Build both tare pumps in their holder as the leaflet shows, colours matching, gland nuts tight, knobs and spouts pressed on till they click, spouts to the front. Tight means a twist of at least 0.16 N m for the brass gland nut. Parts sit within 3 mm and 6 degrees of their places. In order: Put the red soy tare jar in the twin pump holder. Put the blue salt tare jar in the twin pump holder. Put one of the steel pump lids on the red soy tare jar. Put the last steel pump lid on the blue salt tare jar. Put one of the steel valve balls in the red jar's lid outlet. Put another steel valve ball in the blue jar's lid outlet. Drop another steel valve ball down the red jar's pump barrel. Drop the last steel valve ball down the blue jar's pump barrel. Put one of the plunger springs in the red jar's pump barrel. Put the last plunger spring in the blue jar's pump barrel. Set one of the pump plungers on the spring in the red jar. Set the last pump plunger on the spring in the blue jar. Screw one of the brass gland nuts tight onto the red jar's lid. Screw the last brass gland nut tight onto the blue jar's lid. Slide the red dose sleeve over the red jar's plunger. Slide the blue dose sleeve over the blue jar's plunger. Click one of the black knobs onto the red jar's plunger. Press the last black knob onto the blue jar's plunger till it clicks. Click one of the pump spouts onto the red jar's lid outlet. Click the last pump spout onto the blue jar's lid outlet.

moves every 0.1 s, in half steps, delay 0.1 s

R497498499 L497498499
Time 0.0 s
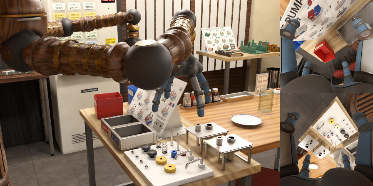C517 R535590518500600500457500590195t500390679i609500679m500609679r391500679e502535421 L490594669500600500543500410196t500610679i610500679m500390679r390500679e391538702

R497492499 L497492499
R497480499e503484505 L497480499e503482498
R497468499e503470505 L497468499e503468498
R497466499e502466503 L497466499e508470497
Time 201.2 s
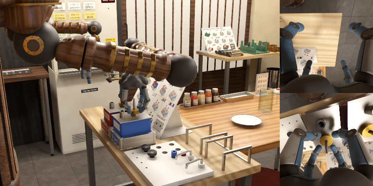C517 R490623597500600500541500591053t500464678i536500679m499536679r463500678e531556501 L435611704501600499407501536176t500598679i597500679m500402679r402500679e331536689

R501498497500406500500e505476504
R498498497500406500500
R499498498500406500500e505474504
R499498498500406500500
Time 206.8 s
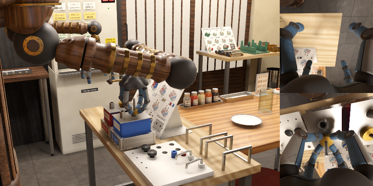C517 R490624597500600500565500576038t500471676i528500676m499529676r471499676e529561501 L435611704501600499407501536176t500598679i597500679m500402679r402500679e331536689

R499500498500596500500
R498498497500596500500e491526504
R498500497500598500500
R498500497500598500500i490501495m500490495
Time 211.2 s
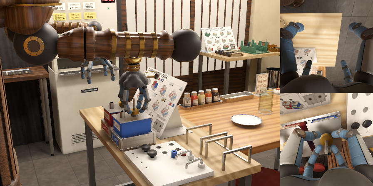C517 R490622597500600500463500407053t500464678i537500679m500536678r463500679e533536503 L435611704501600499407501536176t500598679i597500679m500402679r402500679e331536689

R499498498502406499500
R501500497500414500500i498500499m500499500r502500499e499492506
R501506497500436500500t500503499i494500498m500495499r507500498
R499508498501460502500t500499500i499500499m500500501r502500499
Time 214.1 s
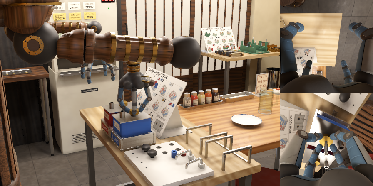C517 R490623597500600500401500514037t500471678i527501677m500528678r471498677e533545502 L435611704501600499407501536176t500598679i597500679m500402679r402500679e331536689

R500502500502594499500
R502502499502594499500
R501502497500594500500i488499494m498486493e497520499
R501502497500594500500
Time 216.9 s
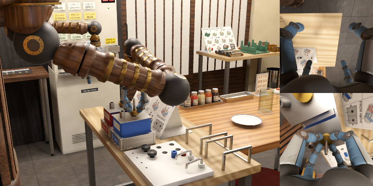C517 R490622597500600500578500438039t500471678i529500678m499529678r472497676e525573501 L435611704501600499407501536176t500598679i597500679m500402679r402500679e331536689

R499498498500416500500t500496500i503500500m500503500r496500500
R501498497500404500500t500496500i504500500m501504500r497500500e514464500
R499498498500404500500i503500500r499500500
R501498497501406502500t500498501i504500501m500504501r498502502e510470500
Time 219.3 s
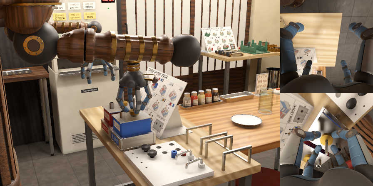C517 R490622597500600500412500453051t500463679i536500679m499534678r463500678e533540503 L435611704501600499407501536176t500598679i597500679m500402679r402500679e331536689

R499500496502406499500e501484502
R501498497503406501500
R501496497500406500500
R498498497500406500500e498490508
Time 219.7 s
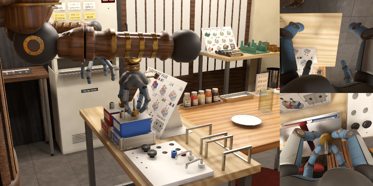C517 R490622597500600500465500406053t500463679i536500679m500537679r463500678e533538503 L435611704501600499407501536176t500598679i597500679m500402679r402500679e331536689

R499498498500404500500
R501500497500414500500t500501500i498500500m500498500r501500500e499490506
R499506496500438500500t500504499i494500498m500493498r505500498
R498510497503462501500t500501500i499500500m500498500r501500500
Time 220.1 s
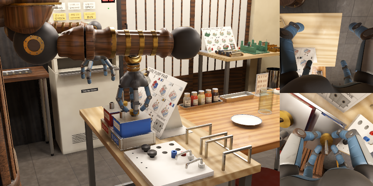C517 R490623597500600499526499403050t500465678i534500678m500535679r466499678e533535504 L435611704501600499407501536176t500598679i597500679m500402679r402500679e331536689

Ri501500500m500501500
R501502497500496500500m500503501r495502503
Rr493503503
Rt500504500i496500500m500495500r499503502
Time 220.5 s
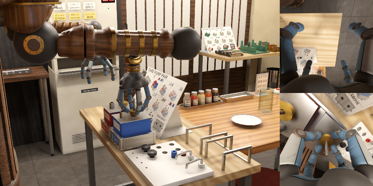C517 R490623597499600500533500406051t500465679i535500678m500535679r468498677e533536503 L435611704501600499407501536176t500598679i597500679m500402679r402500679e331536689

Rr496502502
Rt500504500r497502501
Rt500504500i496500500m500500499r496502501
Rt500504500i496500500
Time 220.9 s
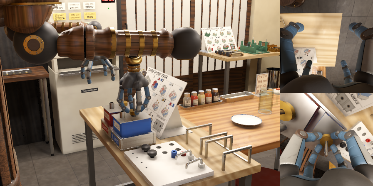C517 R491623597499600500533500406043t500470679i531500679m500533679r468498677e533536503 L435611704501600499407501536176t500598679i597500679m500402679r402500679e331536689

Rt500501500i499500500m500497499r498502501
Rt500504497i493500496m500489496r506502498
Rt500508495i487500493m500482493r512502495
R497502495501516497500t500511494i483500491m499480491r515502493
R498500497501552497500i484501493m499482492r514502494e499506503
R498500497500582500500
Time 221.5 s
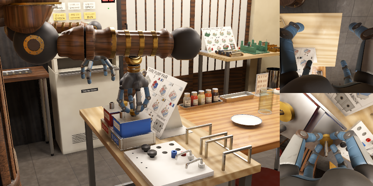C517 R490624597500600500524500403040t500471678i529499678m502531678r470498677e533536503 L435611704501600499407501536176t500598679i597500679m500402679r402500679e331536689

R498500497500594500500m497482492e500510500
R498500497500596500500
R498500497500594500500
R496500498500594500500e498516501
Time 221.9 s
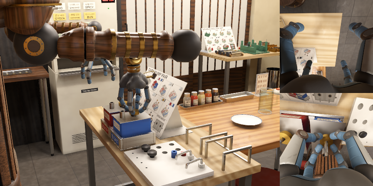C517 R491624597500600500457500410040t500471678i529499678m501531678r470498677e533539503 L435611704501600499407501536176t500598679i597500679m500402679r402500679e331536689

R496500498500594500500
R496500498500594500500
R496500498500596500500e496518505
R496500498500596500500t500510496i485503493m495484493
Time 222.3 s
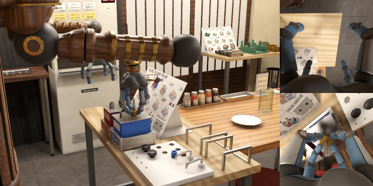C517 R491624597500600500409500460038t500471678i528499678m503529678r470498677e533543502 L435611704501600499407501536176t500598679i597500679m500402679r402500679e331536689

R497502499500594500500m492486494e496518505
R497502499500594500500m492485493r515501493
R498502501500594500500e496520505
R498504501500594500500t500507496i489502494m492486493r513502494
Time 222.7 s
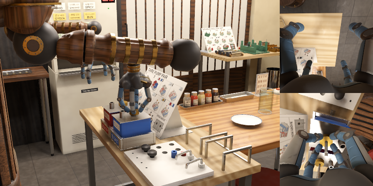C517 R490623597500600500404500529036t500473677i526500677m502529678r471497676e533546501 L435611704501600499407501536176t500598679i597500679m500402679r402500679e331536689

R498506501500594500500t500501499i497501499m493493497r505503498e495522506
R500508500500590500500t500498501i498499499m499495498r503504499
R502508499500584500500t500499501i496500499m499494498r504504499
R501510497500582500500t500501500i494500497m500494497r505502498e493526504
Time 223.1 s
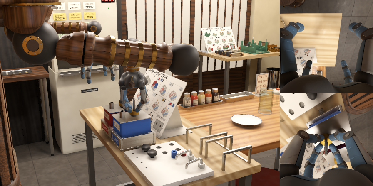C517 R490623597500600500444500583028t500477675i525499676m500525676r474500675e532550501 L435611704501600499407501536176t500598679i597500679m500402679r402500679e331536689

R501510497500580500500t500501500i494501497m499493497r505500498e495520503
R501510497500580500500t500501500i493502497m498493497r505499498e496522501
R502510496500582500500t500502499i492503496m498491496r507499497e494526502
R502510496500582500500e493528500
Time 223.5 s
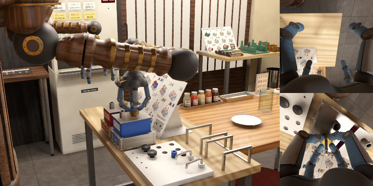C517 R490623597500600500500500600027t500477675i524497675m503524676r474502675e531554501 L435611704501600499407501536176t500598679i597500679m500402679r402500679e331536689

R499510496500582500500t500504499i490504495m497489495r509498496e493528500
R499510496500582500500e493528500
R501510497500582500500e491530501
R499510496500582500500e491530501
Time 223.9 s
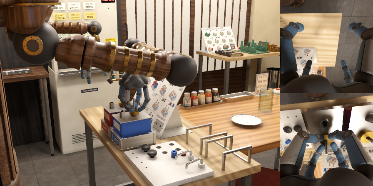C517 R490622597500600500556500583027t500477675i525497676m507524676r474504675e530559501 L435611704501600499407501536176t500598679i597500679m500402679r402500679e331536689

R499510496500582500500e491530501
R499510496500582500500e489532502
R499510496499582498500e488536501
R501510497499584498500e488532503
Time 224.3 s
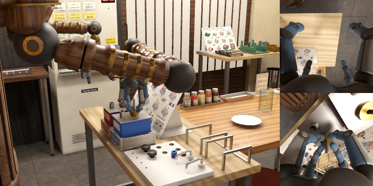C517 R490622597499600500593500537027t500477675i525495676m508525676r474505676e528564501 L435611704501600499407501536176t500598679i597500679m500402679r402500679e331536689

R498510497500580500500e489530502
R498510497502552499500
hold
R498510497500506500500
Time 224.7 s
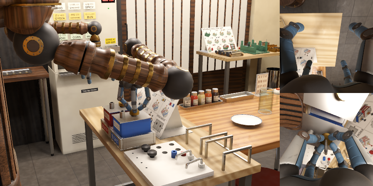C517 R491622597500600500600500494026t500478675i524497676m506524676r475503675e527568500 L435611704501600499407501536176t500598679i597500679m500402679r402500679e331536689

hold
Rt500503498i490503495m496490495r508497496
R498504497t500499499i495503497m496494497r504497497e501492504
R498496497t500492502i505503501m496505501r495497501e506478505
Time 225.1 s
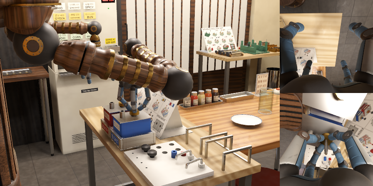C517 R491622597500600500600500493026t500477675i524497676m506524676r475503675e528567500 L435611704501600499407501536176t500598679i597500679m500402679r402500679e331536689

R496492498t500486504i512503503m496513503r489497503e507474507
R496486498t500495504i507501504m496506504r493499504e507472507
R499466496500498500500t500501502i505500503m498505503r495500503e507468507
R501442494500492500500i502500501m499502501r498500501e509462506
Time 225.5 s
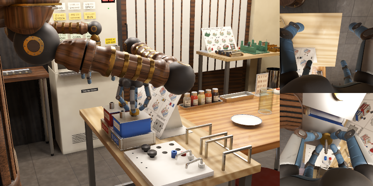C517 R490620597500600500600500492044t500468679i533500679m501532679r466500679e529561501 L435611704501600499407501536176t500598679i597500679m500402679r402500679e331536689

R509420489500480500500t500506500e511456502
R520412479500472500500t500504498i493500497m500492497r507500497e517444489
R539430461500468500500t500502500i498500500m500497500r502500500e524424460
R558460444500468500500t500501500i496500500m500495500r504500500e523434434
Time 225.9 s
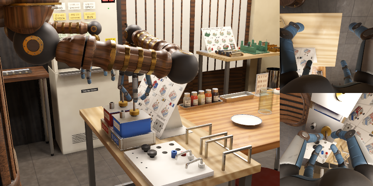C517 R495602593501600500599499512034t500474678i530500678m500529678r469500678e533548497 L435611704501600499407501536176t500598679i597500679m500402679r402500679e331536689

R566494433498468501500i497500501m500497501r502500501e515474422
R570522433498466501500i496500500r504500500e507508421
R568540437500466500500i496500500r504500500e502518421
R565550439500468500500t500501499i498500499m500498499r501500499e498522426
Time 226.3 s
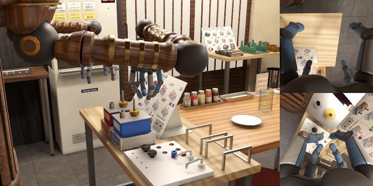C517 R508604581500600500594500534032t500475679i527500679m500526679r471500679e536546478 L435611704501600499407501536176t500598679i597500679m500402679r402500679e331536689

R561554440499468498500t500506498i492500497m500491496r507500497e494524431
R557558442499468498500t500499500i500501500m500499500r499500500e492522435
R557562445500466500500t500502499i495500498m500495498r505500498e490524439
R555566446500466500500t500497502i503500502m500504502r499500502e489524445
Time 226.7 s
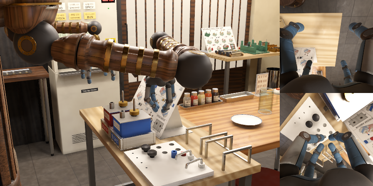C517 R522617568500600500582500557025t500477678i523500677m500522677r475500677e534551463 L435611704501600499407501536176t500598679i597500679m500402679r402500679e331536688

R553568447499468498500t500498501e489520447
R553568450501468497500t500498501r499500502e484534451
R551570451502468499500e481542457
R547572451500468500500
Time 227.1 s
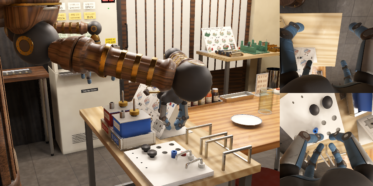C517 R534632557500600500565500576030t500475679i525500679m500525679r474500679e530558452 L435611704501600499407501536176t500598679i597500679m500402679r402500679e331536689

R537564463501474497500
R522552475501482497500
R511530488499490498500
hold
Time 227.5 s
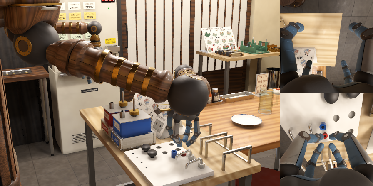C517 R541646550500600500551500586030t500475679i525500679m500525679r475500679e528562448 L435611704501600499407501536176t500598679i597500679m500402679r402500679e331536688

hold
R498498497502500499500
hold
R499502498
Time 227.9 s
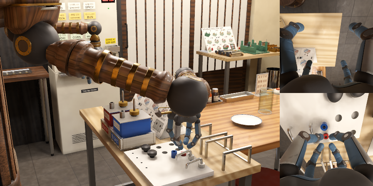C517 R542646550500600500550500586030t500475679i525500679m500525679r475500679e528563447 L435611704501600499407501536176t500598679i597500679m500402679r402500679e331536689

R501520497
R499540496
R499542496e497516509
R501530497
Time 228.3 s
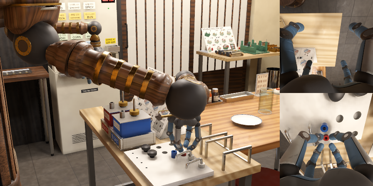C517 R541652550500600500550500586030t500475679i525500679m500525679r475500679e527566448 L435611704501600499407501536176t500598679i597500679m500402679r402500679e331536689

R501516497
Rr497498501
Rr495497502
Rt500502500i498500500m500498500r498497502
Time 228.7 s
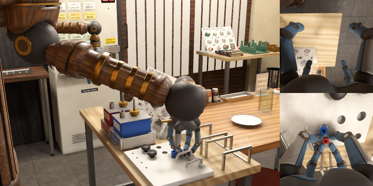C517 R542655551501600500550500586030t500475679i525500679m500525679r479502677e527566448 L435611704501600499407501536176t500598679i597500679m500402679r402500679e331536689

Rt500508500i492500500m500493500r504498502
Rt500502499i498500499m500498499r498498501
Rt500504498i492500497m500493497r504498498
Rt500507496i488500494m500488494r510498495
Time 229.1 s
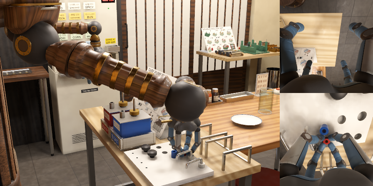C517 R542655550501600500550500586021t500479678i521500678m500521678r481502677e527566448 L435611704501600499407501536176t500598679i597500679m500402679r402500679e331536689

Rt500510496i485500493m500485493r513498494
Ri486500493m500487494
hold
hold
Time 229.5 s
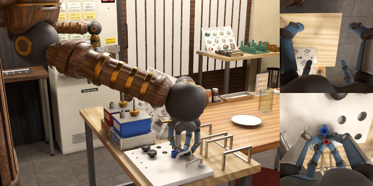C517 R542655550500600500550500586017t500481678i519500678m500518678r483502677e527566448 L435611704501600499407501536176t500598679i597500679m500402679r402500679e331536689

R498498497
R498494497
R499474498
R499450498t500506496i489500494m500490495r510499495
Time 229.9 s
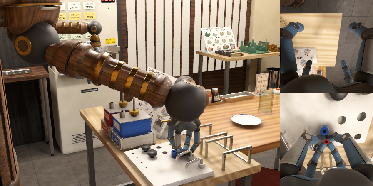C517 R542653550500600500550500586017t500481678i519500678m500518678r482501677e527565448 L435611704501600499407501536176t500598679i597500679m500402679r402500679e331536689

R497422499t500505497i491500496m500493496r508499496
R495402506501498502500t500506497i491500495m501492496e516450502
R481402522501496502500e518450516
R468410539501496502500t500507496i489500494m501490495r510500494e520458533
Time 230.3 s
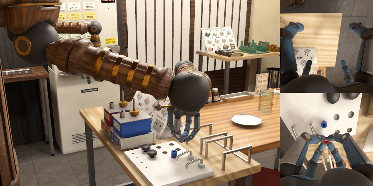C517 R540634552500600501549499587018t500481678i519500678m500518678r482501677e530556448 L435611704501600499407501536176t500598679i597500679m500402679r402500679e331536689

R457422554504496502500t500508496i488500494m501489494r512500494e519470545
R449430561504496502500i487500493r512500493e517476554
R446438566504496502500t500508496m500488494e516478566
R441444569504494502500t500507497i489499495m500491495r510500495e514482570
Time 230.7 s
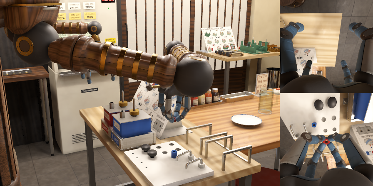C517 R529618566499600504547497588017t500481678i519500678m500518678r483502677e534550459 L435611704501600499407501536176t500598679i597500679m500402679r402500679e331536689

R439450570504494502500t500508496i488499494m500489494r511500494e511484577
R440454572504496502500t500507496i489499494m501491495r510500495e509482581
R440458575504496502500t500506497i491500495m501492496r508500496e506484583
R437462574504494502500e501488584
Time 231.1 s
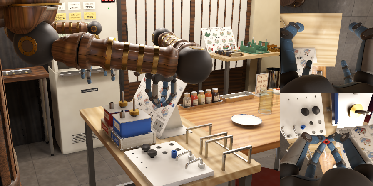C517 R516608583498600506543496590017t500481678i519500678m500518678r482502677e536546476 L435611704501600499407501536176t500598679i597500679m500402679r402500679e331536689

R437464574504494502500t500505497m500493496e498486583
R435470575506496501500
R435472578506496501500
R435476578506496501500e486492587
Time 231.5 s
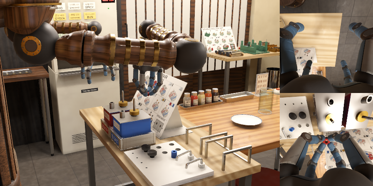C517 R502601600496600508540494591018t500481678i519500678m500518677r482502677e534543495 L435611704501600499407501536176t500598679i597500679m500402679r402500679e331536689

R435484578506496501500e482490587
R433488579506494501500e475496592
R433496579506494501500e472502587
R435506575506496501500t500507497i490499495m501491496r509500495e468506585
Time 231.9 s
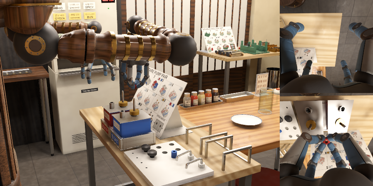C517 R487599618495599511537492593018t500481678i519500678m500518677r482502677e529541515 L435611704501600499407501536176t500598679i597500679m500402679r402500679e331536689

R446516563t500508496i488499494m501490495r511500494e471508568
R459522547506498501500t500509496i487499493m501488494r512500493
R478514525
R493504504503498501500m500488494
